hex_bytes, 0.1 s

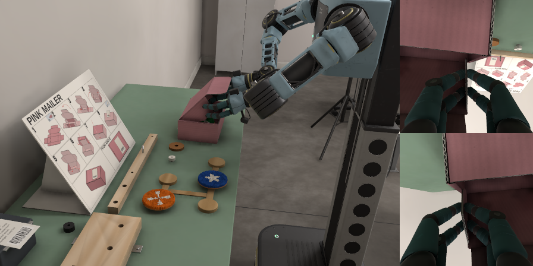R 74 545 1518, -92 34 18, -22 -8 -97, 0, tips 19 -11 129, 19 2 128, -19 7 130, -19 -6 130. L 47 549 1323, -94 34 8, -5 8 -100, 0, tips 19 6 131, 19 -7 130, -19 -6 130, -19 7 130. Base. Camera 1432, 2 44 90, 100 -3 0

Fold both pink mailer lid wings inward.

800800800800800800FFF800800800800800800800800800800800800800800800800800800FFF800800800800800800800800800800800800800800800
